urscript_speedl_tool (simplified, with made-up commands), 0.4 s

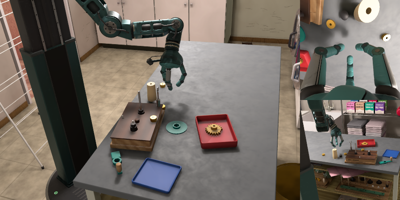R 48 668 1210, -1 100 -1, 34 1 94, 34, tips 0 -25 153, 22 13 152, -22 13 152. Base. Camera 747, -4 52 85, 100 7 0

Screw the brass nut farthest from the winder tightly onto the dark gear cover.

speedl(in_tool([0.076, 0.206, 0.036, 0.01, -0.01, -0.73]), a=5)
rq_move(196)
set_thumb([0.000, 0.000, 0.000])
set_index([0.000, 0.000, 0.000])
set_middle([0.000, 0.000, 0.000])
set_base([0.000, 0.000, 0.000])
